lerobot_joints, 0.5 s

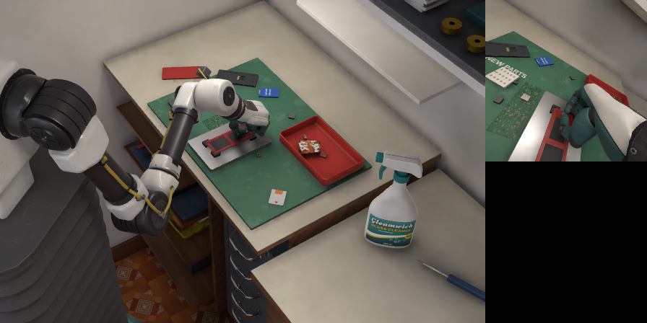R joints 9 14 101 -6 -78 45, 481 -351 916, 6 11 -99, 75 -66 -2, 0, tips 18 35 107, 19 53 108, 7 45 63, -10 43 56, -22 42 51. Torso joints 442. Base. Camera -716 -800 2172, 64 25 -73, 35 -94 -1
{"j1.pos": 8.6, "j2.pos": 13.6, "j3.pos": 100.7, "j4.pos": -5.8, "j5.pos": -78.4, "j6.pos": 44.7, "grip.pos": 0, "thumb_x.pos": 18.3, "thumb_y.pos": 35.4, "thumb_z.pos": 106.8, "index_x.pos": 18.9, "index_y.pos": 53.3, "index_z.pos": 107.8, "middle_x.pos": 6.7, "middle_y.pos": 44.7, "middle_z.pos": 62.7, "ring_x.pos": -10.1, "ring_y.pos": 43.3, "ring_z.pos": 55.7, "little_x.pos": -21.8, "little_y.pos": 41.5, "little_z.pos": 51.0, "t1.pos": 442.1, "forward.pos": 0.0, "left.pos": 0.0, "turn_left.pos": 0.0}

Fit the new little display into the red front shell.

{"j1.pos": 8.6, "j2.pos": 13.6, "j3.pos": 100.7, "j4.pos": -5.8, "j5.pos": -78.4, "j6.pos": 44.7, "grip.pos": 5, "thumb_x.pos": 17.9, "thumb_y.pos": 32.0, "thumb_z.pos": 106.7, "index_x.pos": 17.9, "index_y.pos": 60.4, "index_z.pos": 107.7, "middle_x.pos": 6.7, "middle_y.pos": 42.5, "middle_z.pos": 71.0, "ring_x.pos": -10.1, "ring_y.pos": 41.1, "ring_z.pos": 61.1, "little_x.pos": -21.4, "little_y.pos": 40.0, "little_z.pos": 55.6, "t1.pos": 442.1, "forward.pos": -0.1, "left.pos": -0.1, "turn_left.pos": 0.0}
